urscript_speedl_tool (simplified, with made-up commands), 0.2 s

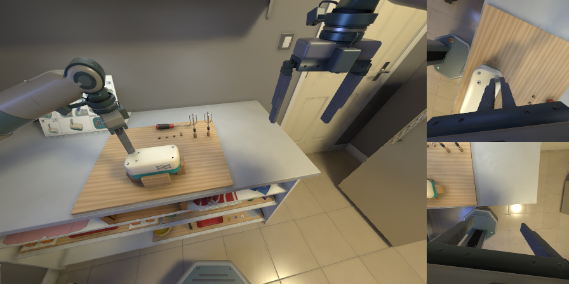R 225 207 313, 0 100 0, 100 0 0, 128. L -312 381 368, 0 100 0, -66 0 75, 15. Base. Camera 1401, 0 69 73, 100 0 0

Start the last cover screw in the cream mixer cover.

right: speedl(in_tool([0.000, 0.000, 0.000, 0.00, 0.00, 0.00]), a=5)
right: rq_move(0)
left: speedl(in_tool([-0.099, 0.034, -0.008, 0.00, -0.01, -0.95]), a=5)
left: rq_move(226)
set_base([0.000, 0.000, 0.00])
